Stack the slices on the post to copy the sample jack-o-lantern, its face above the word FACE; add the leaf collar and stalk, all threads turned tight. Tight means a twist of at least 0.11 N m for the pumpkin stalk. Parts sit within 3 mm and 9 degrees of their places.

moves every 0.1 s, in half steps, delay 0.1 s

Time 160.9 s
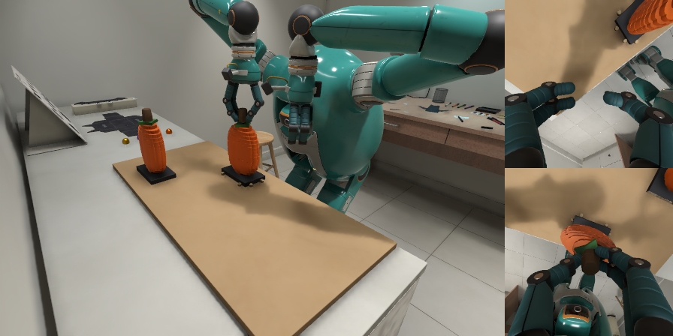C527 R492552431500600500412500547016t500483645i512517646m488516646e459480497 L523559396500600500510500600036t500528630i512474631m488474631e592505369

R502502501500494500500t500498500i500502500m500501500
R502502501500486500500t500498500i500503500m500503500
R501502503500452500500t500497500i500504500m500504500
R501500503500416500500t500495500i500505500m500507500
R499500502500398500500t500495500i500505500m500507500e478526496
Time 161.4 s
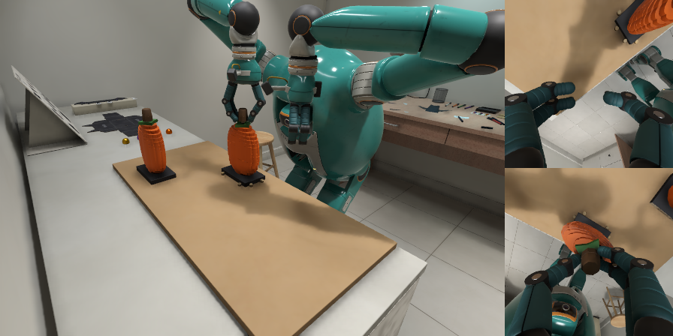C527 R492553432500600500401500514025t500479645i512522647m488520647e456483496 L523559396500600500510500600036t500528630i512474631m488474631e592505369

R499498502500394500500i500503500m500504500
R499498502500396500500i500501500
R497500501500396500500e481526498
R497500501500398500500
R497500501500396500500
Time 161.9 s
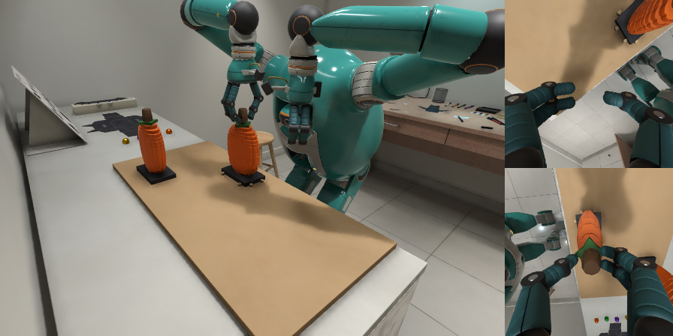C527 R491552432500600500433500426032t500475645i512525647m488524647e451491495 L523559396500600500510500600036t500528630i512474631m488474631e592505369

R500500500500396500500
R498500499500396500500e489522495
R498500499500396500500
R498498499500396500500
R498500499500396500500
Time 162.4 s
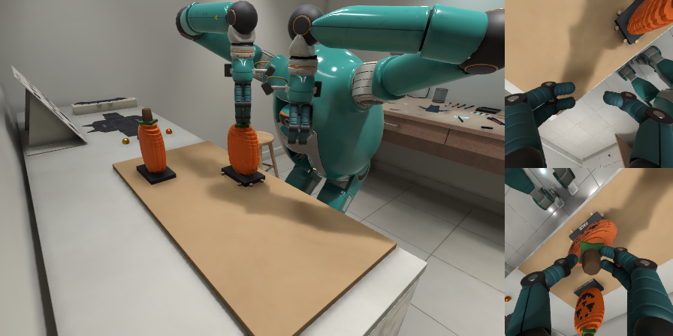C527 R491552432500600500524500403032t500475645i512525647m488524647e447498493 L523559396500600500510500600036t500528630i512474631m488474631e592505369

R496500498500396500500e495520491
R497500497500396500500
R499498497500396500500
R501500498499396502500
R501500498499396502500e498520490
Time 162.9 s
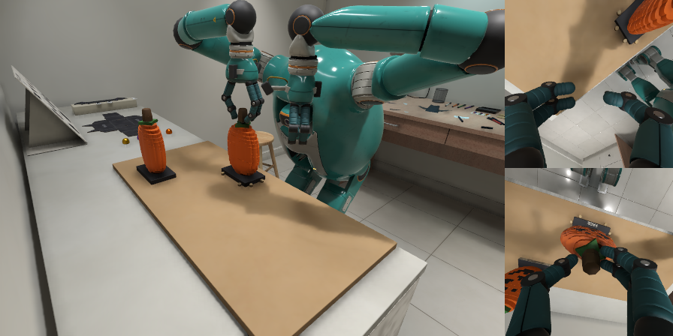C527 R490552432500600500594500465032t500475645i512525647m488524647e445505491 L523559396500600500510500600036t500528630i512474631m488474631e592505369

R502500496500396500500
R500500496500396500500
R501500498500396500500e501518489
R501500498499396502500
R503498499499396502500e500510496
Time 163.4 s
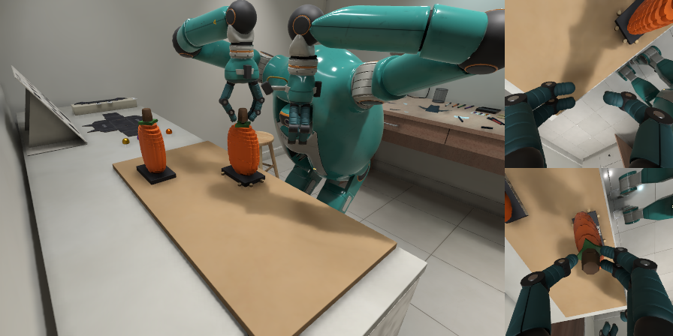C527 R490552431500600500587500550032t500475645i512525647m488524647e445510489 L523558396500600500510500600036t500528630i512474631m488474631e592505369

R503500499500396500500e502494501
R503498499500396500500
R502498501499396502500e499508497
R502502501500396500500
R503500499500402500500
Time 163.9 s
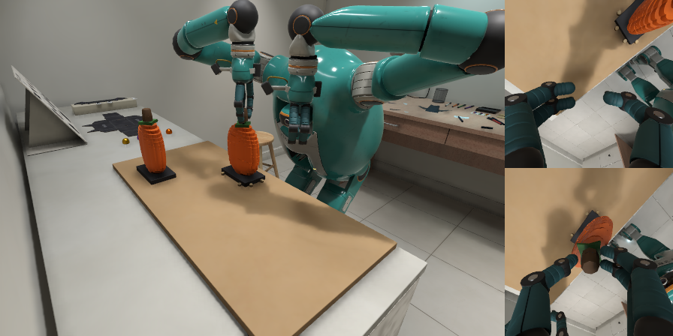C527 R491552431500600500498500600032t500475645i512525647m488524647e445512487 L523558396500600500510500600036t500528630i512474631m488474631e592505369

R502500501500438500500
hold
R500500500
hold
Rt500504500i500496500m500496500
Rt500505500i500495500m500495500
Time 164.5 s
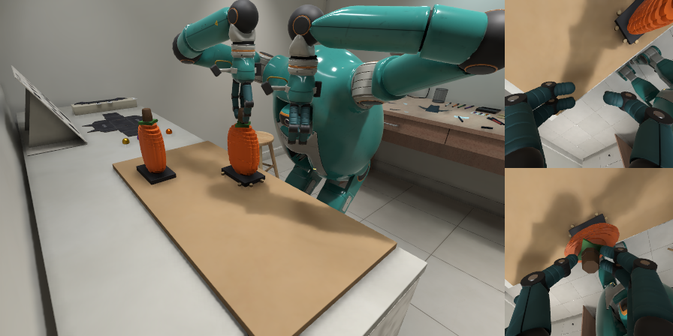C527 R491552431500600500471500596031t500476645i512524647m488524647e445514486 L523559396500600500510500600036t500528630i512474631m488474631e592505369

Ri500495500m500495500
Rt500505500i500495500m500495500
Rt500505500i500499500m500495500
Rm500495500
Rt500501500i500498500m500499500
Rt500505498i500494498m500496498
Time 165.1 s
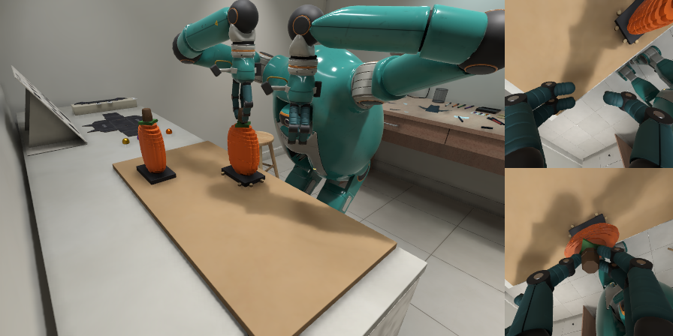C527 R491552431500600500471500596020t500482646i512521647m488518647e445514486 L523559396500600500510500600036t500528630i512474631m488474631e592505369

Rt500509496i500490497m500492497
Rt500511496i500490497m500491497
R500500500500506500500t500511496i500490497m500491497
R500500500500542500500i500490497e501480507
R498500499500582500500e502454519
R497500501500602500500t500511496i500490497m500491497
R497500501500604500500e503470512
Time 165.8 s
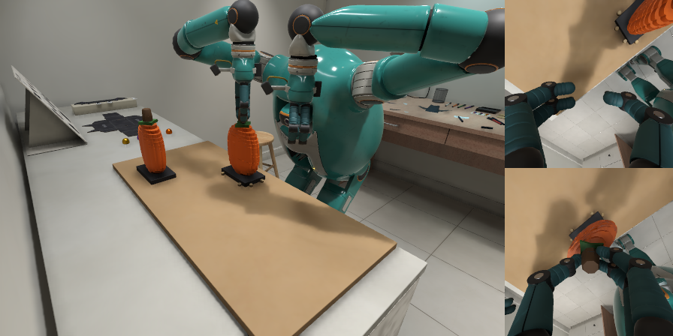C527 R491552431500600500511500599017t500483645i512518646m488517646e445508489 L523559396500600500510500600036t500528630i512474631m488474631e592505369

R497500501500606500500t500512495i500490497
R499500502500606500500e504474511
R498500504501604498500
R498500504501604498500e505478509
R498500504500606500500
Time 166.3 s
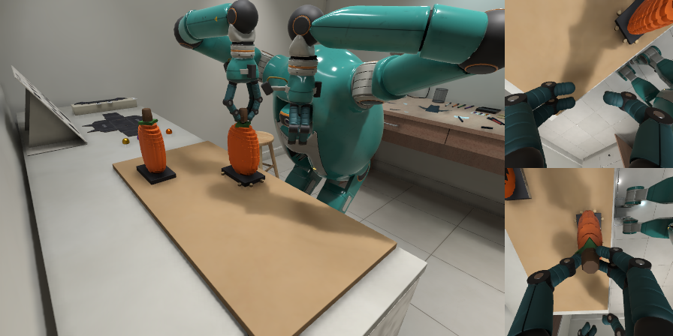C527 R491552431500600500589500546017t500483645i512518647m488516646e447501491 L523559396500600500510500600036t500528630i512474631m488474631e592505369

R498500504500606500500
R501500503500606500500
R501500503500604500500
R501500503500604500500
R501500503500604500500e511472510
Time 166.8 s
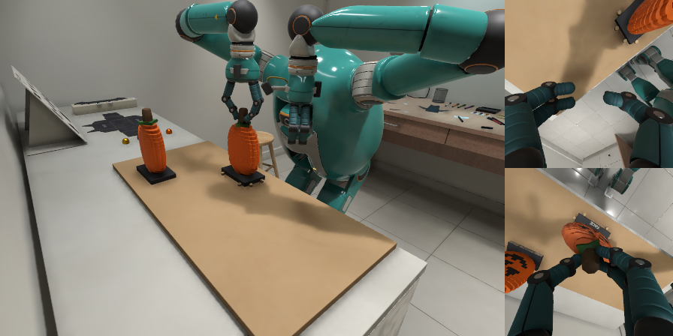C527 R491552432500600500592500460017t500483645i512518647m488516646e448497493 L523559396500600500510500600036t500528630i512474631m488474631e592505369

R502500501500606500500
R502500501501606498500e512470512
R502500501498606499500
R502500501500606500500
R504500500500604500500e517472506
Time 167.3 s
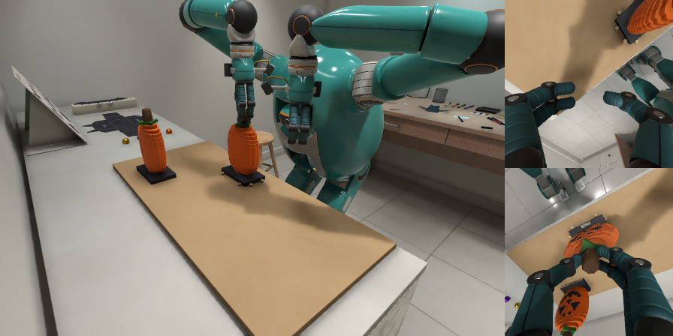C527 R491552432500600500508500400017t500483645i512518647m488516646e452489496 L523559396500600500510500600036t500528630i512474631m488474631e592505369

R503500499500604500500
R503500499500604500500e521470507
R503500499500604500500
R503500499500606500500e504496500
R501500498500606500500e496506498
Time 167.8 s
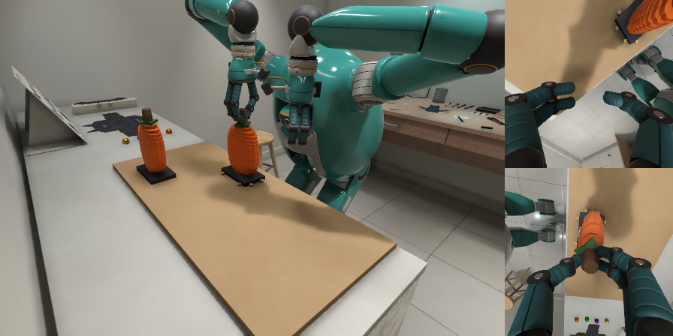C527 R491552432500600500428500430017t500483645i512518647m488516646e456483497 L523559396500600500510500600036t500528630i512474631m488474631e592505369

R499500497500606500500e496504498
R502500496500604500500e499502497
R501500498500604500500e501500498
R499500497500598500500
R499500497500562500500
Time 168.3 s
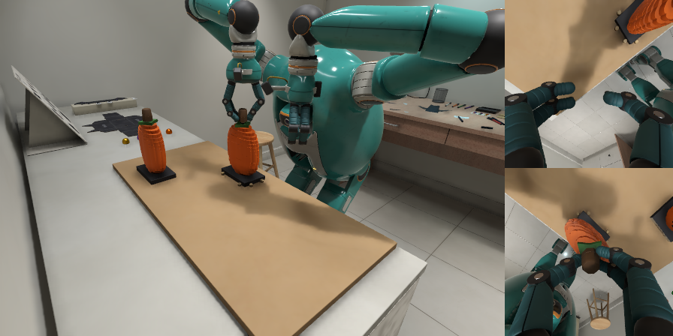C527 R492552431500600500402500521017t500483645i512518647m488516646e456484496 L523559396500600500510500600036t500528630i512474631m488474631e592505369

R500500500500524500500
hold
hold
R500500500500496500500t500509497i500492498m500493498
Rt500503499i500497499m500498499
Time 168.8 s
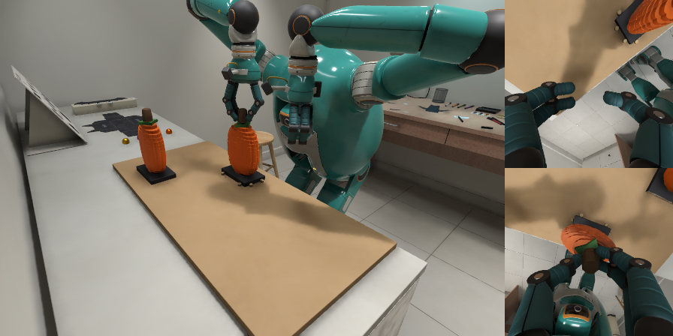C527 R492552431500600500412500547017t500483645i512518647m488516646e457482496 L523559396500600500510500600036t500528630i512474631m488474631e592505369

R500500500500496500500t500499500i500501500m500501500
R500500500500488500500t500498500i500502500m500502500
R500500500500452500500t500497500i500503500m500503500
R499500502500416500500t500496500i500504500m500504500e484520497
R499500502500400500500t500495500i500504500m500506500
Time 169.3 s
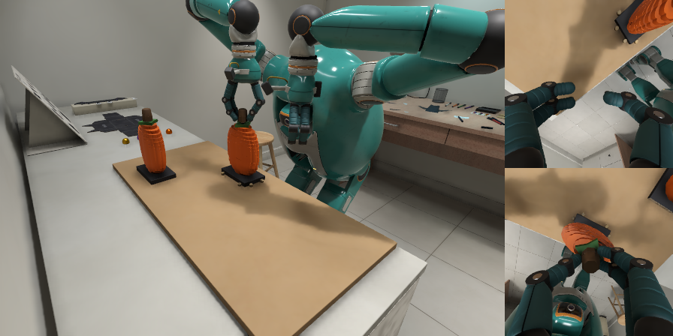C527 R492552431500600500403500523023t500480645i512521647m488519647e455485496 L523559396500600500510500600036t500528630i512474631m488474631e592505369

R500500500500398500500t500496500i500502500
R501500503500396500500t500497500m500503500e482528496
R499500502500396500500
R499500502500396500500
R499500502500396500500e487524494
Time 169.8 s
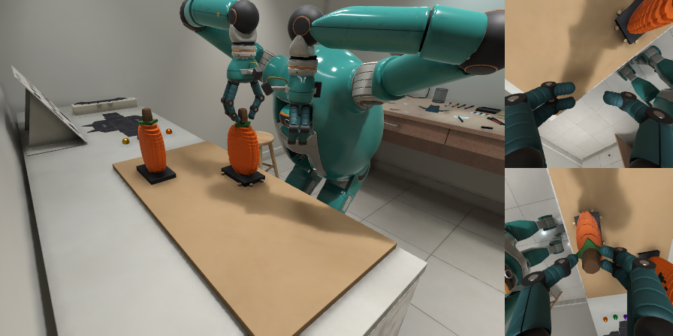C527 R491552432500600500420500440032t500475645i512524647m488524647e451491495 L523559396500600500510500600036t500528630i512474631m488474631e592505369

R499500502500396500500
R497500501500396500500
R497502501500394500500e491526491
R498500499500396500500
R498498499500396500500
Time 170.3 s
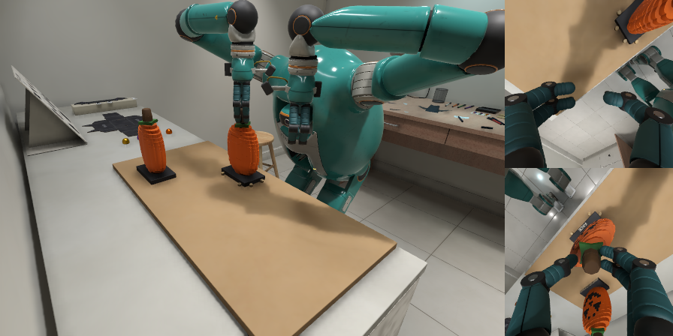C527 R491552432500600500514500401032t500475645i512524647m488524647e447500493 L523559396500600500510500600036t500528630i512474631m488474631e592505369

R498500499500396500500e495520491
R499500497500396500500
R499500497499394502500
R499502497499396502500
R501500498500396500500e497520492
